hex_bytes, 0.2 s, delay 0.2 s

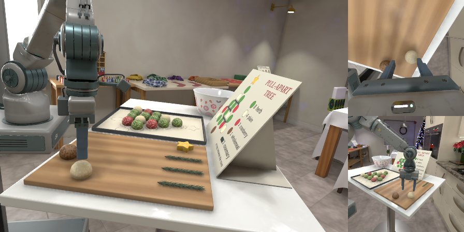R -184 227 464, -1 100 0, 38 0 -93, 60. Base. Camera 303, 3 28 96, 99 -10 0

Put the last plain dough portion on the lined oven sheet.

7FA80F82A80080080074F800800800
